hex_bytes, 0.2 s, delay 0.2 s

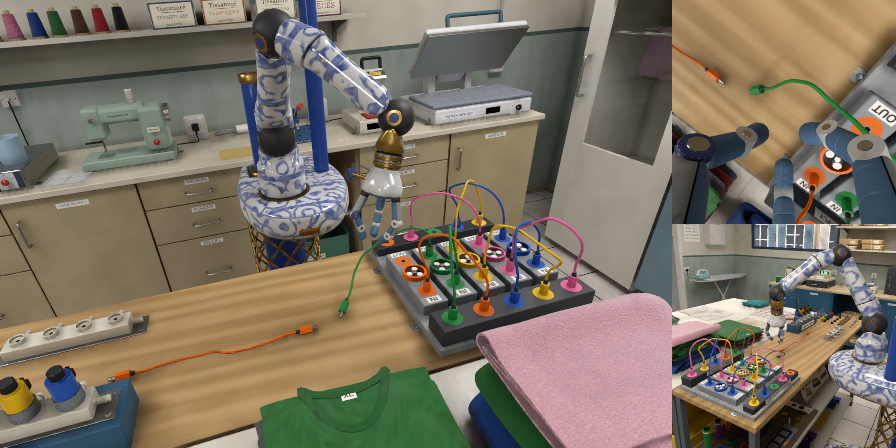R 54 450 761, -22 95 -21, 92 28 28, 31, tips 0 -24 147, 20 12 147, -21 12 146. Base. Camera 612, -3 48 88, 100 7 0

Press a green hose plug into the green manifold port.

85478889A83E80762DC6C800800800800800800800800800800800800
